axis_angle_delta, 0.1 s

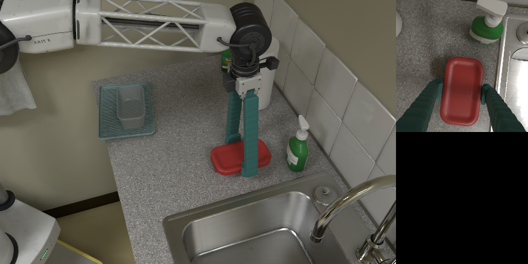R 753 490 61, 3 3 -100, 71 -71 0, 96. Camera 980 -234 955, -31 61 -73, 90 45 0

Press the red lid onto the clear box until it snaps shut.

position: -1.6 0.2 4.8; rotation: 0.33 -0.24 0.91 3.8; gripper: 8.4
